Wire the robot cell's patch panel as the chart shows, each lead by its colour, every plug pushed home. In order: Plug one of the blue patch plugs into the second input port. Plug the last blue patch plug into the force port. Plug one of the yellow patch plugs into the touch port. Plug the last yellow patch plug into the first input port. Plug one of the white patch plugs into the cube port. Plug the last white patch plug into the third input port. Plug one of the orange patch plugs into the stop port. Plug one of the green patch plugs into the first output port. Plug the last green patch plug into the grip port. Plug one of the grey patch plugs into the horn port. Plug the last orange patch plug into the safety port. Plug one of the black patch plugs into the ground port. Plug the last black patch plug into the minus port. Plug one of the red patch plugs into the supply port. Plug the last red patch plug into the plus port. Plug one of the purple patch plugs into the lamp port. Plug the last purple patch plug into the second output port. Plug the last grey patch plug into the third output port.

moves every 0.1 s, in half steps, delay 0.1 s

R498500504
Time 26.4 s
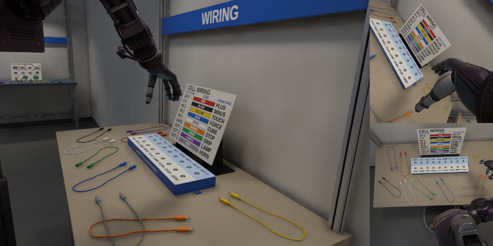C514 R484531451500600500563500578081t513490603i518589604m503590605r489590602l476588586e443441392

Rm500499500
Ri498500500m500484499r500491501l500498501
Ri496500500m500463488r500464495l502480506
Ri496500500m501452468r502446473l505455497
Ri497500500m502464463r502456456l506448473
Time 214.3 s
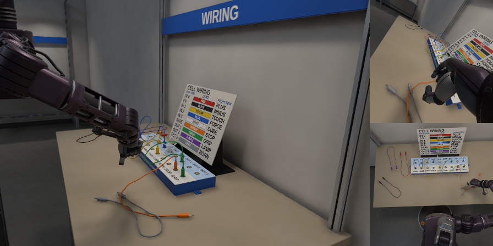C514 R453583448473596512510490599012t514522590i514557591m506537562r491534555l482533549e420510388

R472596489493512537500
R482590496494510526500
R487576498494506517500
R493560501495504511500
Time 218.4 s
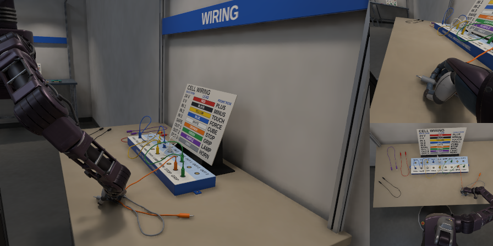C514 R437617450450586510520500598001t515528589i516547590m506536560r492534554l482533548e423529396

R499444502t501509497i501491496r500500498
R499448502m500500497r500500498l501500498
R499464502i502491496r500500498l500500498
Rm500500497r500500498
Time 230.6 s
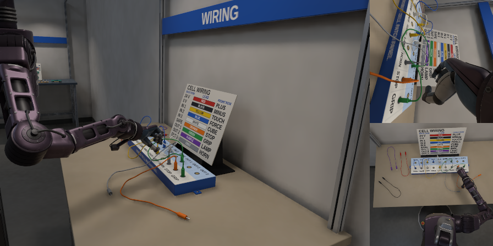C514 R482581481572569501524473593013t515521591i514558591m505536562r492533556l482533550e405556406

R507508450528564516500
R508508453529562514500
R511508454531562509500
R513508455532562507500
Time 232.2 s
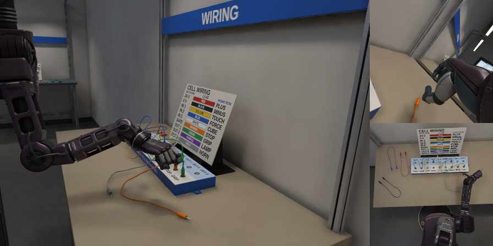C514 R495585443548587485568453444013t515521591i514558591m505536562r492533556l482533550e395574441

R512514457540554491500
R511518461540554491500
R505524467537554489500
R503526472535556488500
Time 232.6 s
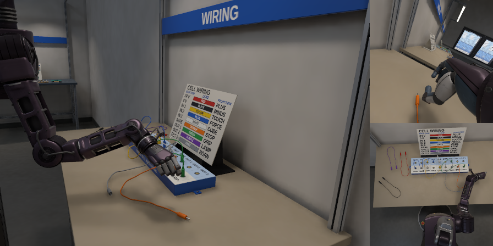C514 R498589435549587491540469414013t515521591i514558591m505536562r492533556l482533550e401573450

R499530479533556487500
R495534488530556488500
R491540500526556488500
R489544508522554491500
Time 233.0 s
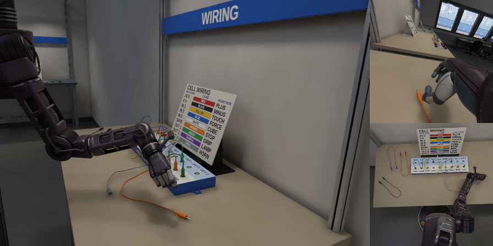C514 R497595432552585490504487401013t515521591i514558591m505536562r492533556l482533550e406571459

R487544518519552494500
R486542524515546496500
R484538528512538499500
R485532526510530503500
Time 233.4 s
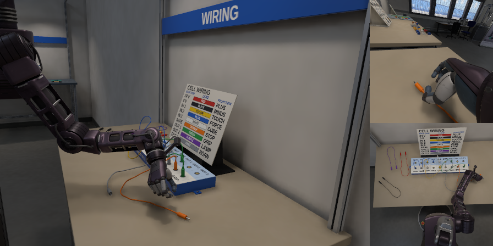C514 R495603436551584483473498404013t515521591i514558591m505536562r492533556l482533550e411567467

R489520517505518503500
hold
R499500502500502500500
hold
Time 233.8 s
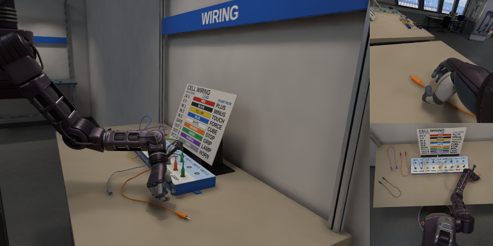C514 R494606438548585481465499406013t515521591i514558591m505536562r492533556l482533550e413565468

hold
R497498501
hold
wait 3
R512514488e518488500
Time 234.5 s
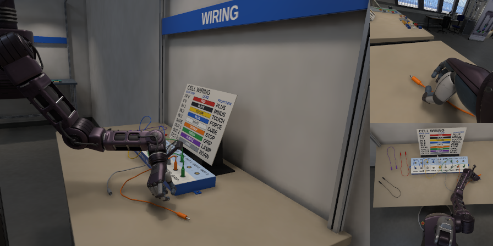C514 R494606438548586481465500406013t515521591i514558591m505536562r492533556l482533550e413565468

R528530476502500501500e538478492
R537540471
R533540474
R523536480
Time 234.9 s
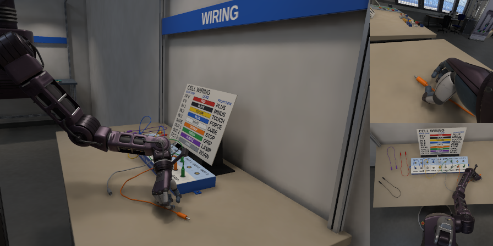C514 R500613433548586482465500406013t515521591i514558591m505536562r492533556l482533550e421561465

R512532488
R507526495
R504518497
R501510498
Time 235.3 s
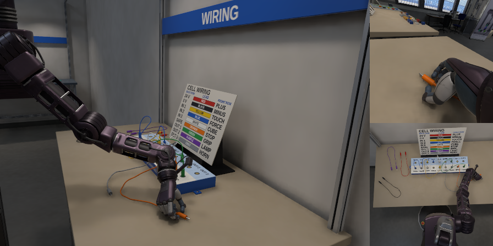C514 R502618431548586482465500406013t515521591i514557591m505536562r492533556l482533550e426557462

hold
Rt499500500
Ri500500501
hold
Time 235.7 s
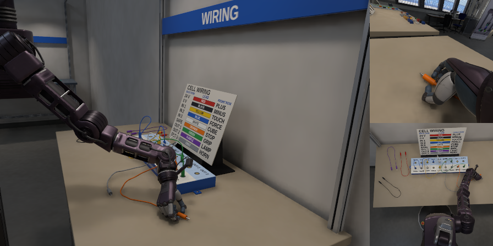C514 R502618431548586482465500406013t515521590i514557591m505536562r492533555l482533550e426557461

Rt499505501i500496501
hold
Ri501496500
Ri501495500
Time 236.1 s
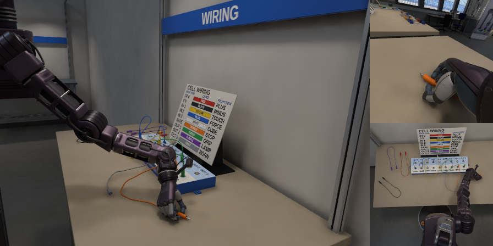C514 R502618431548586482465500406008t515525591i515554591m505536562r492533555l482533550e427557461

Rt499502500
Rt499499500i500495500
Rt499497500i500495500
Rt499502499i500497499
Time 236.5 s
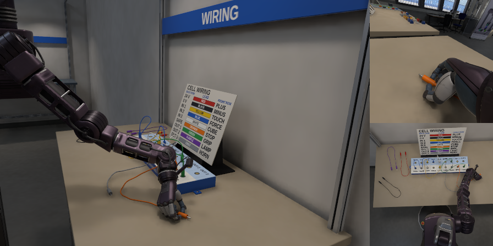C514 R502618431548586482465500406006t515524590i515549591m505536562r492533555l482533550e427557461

R497494501t501510496i502492495m500500498r500501498l500501499
R496482503t501518492i503487491m500500497r500500497l501500498
R499460502t502518491i503485490
R496446503t501512495i502489494m500500497r500500498l501500498
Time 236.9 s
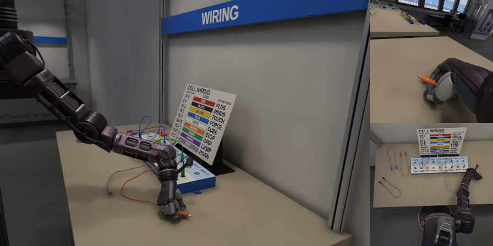C514 R503616431548586482465500406002t514528589i516547590m505536560r492534553l483533548e425559463

R496442500t501507498i501493497m500500497r500500498l501500498
R496448500t501509496i502491495r500500498e487510505
R497466501t501509496i502490495m500500497r500500498l500500498
R499484502t501508497i501491496r500500498l500500498
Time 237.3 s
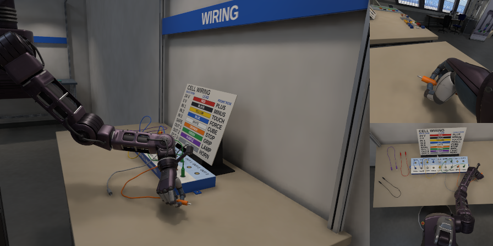C514 R502606431548586482465500406002t514528589i516548591m505536557r492533551l483533546e422560464

Rm500500497r500500498
Rr500500498l500501498
hold
R499486502496494500500i502491495m500501499r500501498
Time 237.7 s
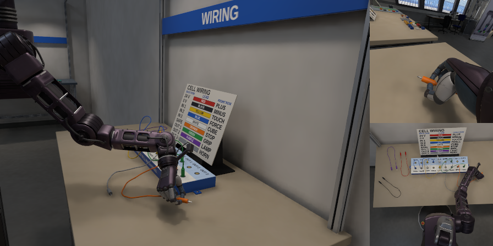C514 R502606431548586482465500406002t514528590i515548592m506536554r492533549l482534544e422560464

R504462502487482498500
R506440505479470498500
R509432509471462495500
R508436515468458493500t502511495i502489493r499501500l500501499
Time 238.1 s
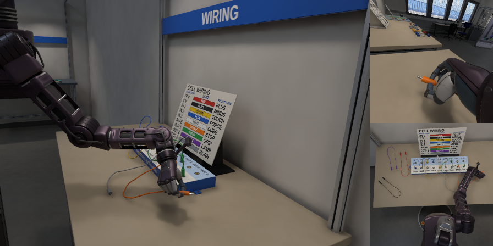C514 R504597432552583481481489402002t514528590i516548592m506537553r492534548l482534543e417564464

R505446521465458489500t502512494i502487492
R505458527465460489500t503514493i503486491
R502470532464460487500t503516492i503485490r500501499
R498478539463458489500t503518490i503483488e454526466
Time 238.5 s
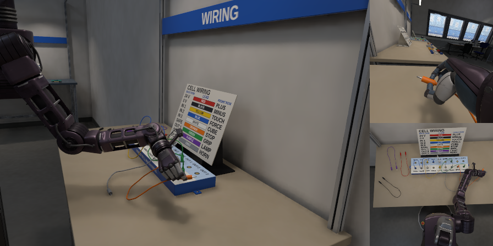C514 R506588436563575478505468405002t514528590i515547592m506537553r491535547l482535543e409569462

R493486546463458489500e458526446
R486492551464458491500r500501500e464520429
R482496554464460496500t503518490e472514421
R476496557464460500500e475508428
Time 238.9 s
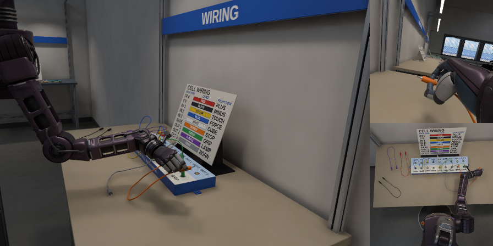C514 R504586445572566479527446420002t514528590i516547592m506537553r492536547l482535542e402573450

R472494562463460502500e474506445
R465490563464462505500
R462484564463464506500e462508477
R457478564461464507500e463508480
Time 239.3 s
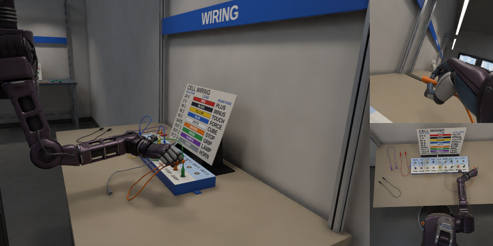C514 R498584457575564482546430445002t514528590i516547592m506537553r492536547l482535542e396574442

R455474565461466507500e468506480
R452472566459468506500t503516491i503484489m500501499e476502477
R452470566460470505500t503518490i504483488
R453468568459472502500
